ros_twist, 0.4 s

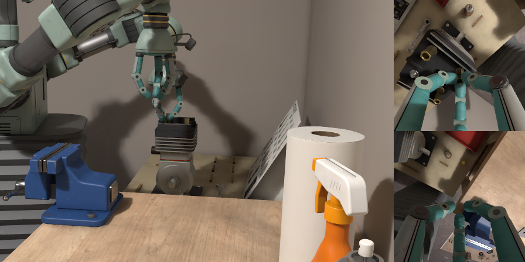R 399 -216 349, 0 0 -100, -25 -97 0, 16, tips 0 -16 147, 14 9 147, -14 8 146. L 444 2 251, 0 0 -100, -54 -84 0, 6, tips 0 12 144, 8 -7 143, -10 -4 143. Base. Camera 314 -1334 494, 16 97 -21, 99 -16 3

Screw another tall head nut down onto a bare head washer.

right_twist: {linear: {x: 0.000, y: 0.000, z: 0.000}, angular: {x: 0.00, y: 0.00, z: 0.00}}
right_gripper: {position: 0.016}
right_thumb: {thumb_x: 0.000, thumb_y: 0.000, thumb_z: 0.000}
right_index: {index_x: 0.000, index_y: 0.000, index_z: 0.000}
right_middle: {middle_x: 0.000, middle_y: 0.000, middle_z: 0.000}
left_twist: {linear: {x: -0.001, y: 0.000, z: 0.000}, angular: {x: 0.02, y: -0.01, z: -0.79}}
left_gripper: {position: 0.018}
left_thumb: {thumb_x: 0.000, thumb_y: 0.000, thumb_z: 0.000}
left_index: {index_x: 0.003, index_y: 0.005, index_z: 0.001}
left_middle: {middle_x: 0.003, middle_y: -0.002, middle_z: -0.001}
cmd_vel: {linear: {x: 0.000, y: 0.000}, angular: {z: 0.000}}
